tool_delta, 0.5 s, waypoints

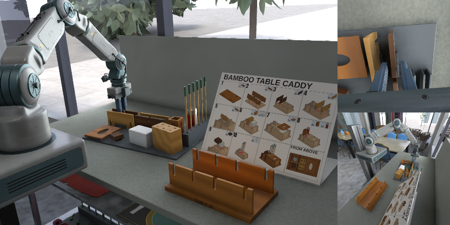R -242 474 1478, 1 100 1, 54 -1 84, 21. Base. Camera 1345, -2 32 95, 100 7 0

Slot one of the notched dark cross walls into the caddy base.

R500500503500500500479 B500500500
